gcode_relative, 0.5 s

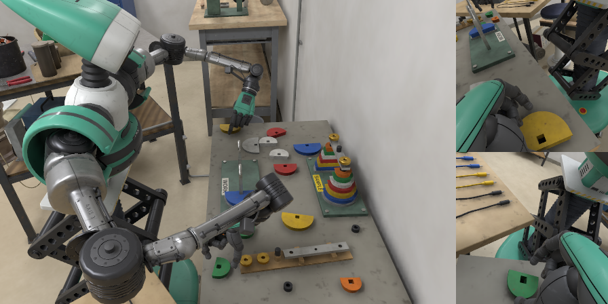R 370 -297 863, -9 -18 -98, -92 40 1, 32, tips 15 14 124, 15 79 125, 6 43 75, -10 40 66, -21 39 59. L 392 346 842, -41 3 -91, 10 100 -1, 42, tips 15 -8 124, 15 -85 125, 6 -43 74, -10 -40 66, -22 -39 60. Base. Camera 423 -850 1531, -3 83 -56, 100 1 -5

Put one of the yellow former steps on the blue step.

T1 G91 G1 X0.0 Y0.0 Z0.0 A0.0 B0.0 C0.0 S31.6
T2 G91 G1 X-0.6 Y0.0 Z-5.2 A0.0 B0.0 C0.0 S31.1
T2 M100 (thumb) 0.1 -4.2 0.0
T2 M100 (index) 0.0 7.2 0.0
